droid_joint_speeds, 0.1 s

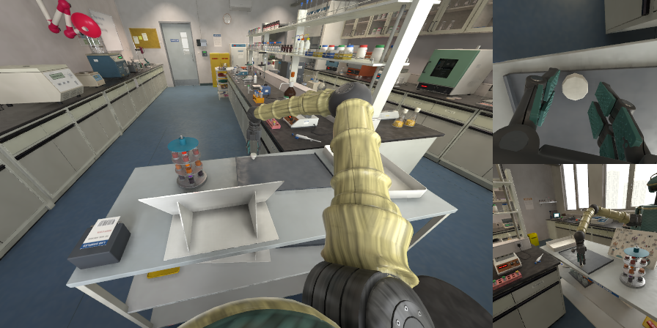R joints 127 53 28 75 -59 -68 -125, 803 -625 69, 0 0 -100, -78 -63 0, 52. Torso joints 593. Base. Head -37 36. Camera 120 -53 607, 65 -49 -59, -60 -80 0

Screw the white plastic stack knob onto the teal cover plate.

[-0.08, -0.01, -0.01, 0.00, 0.00, 0.09, 0.00, 0.54, -0.001, 0.000, 0.000, 0.00, 0.00, 0.00]
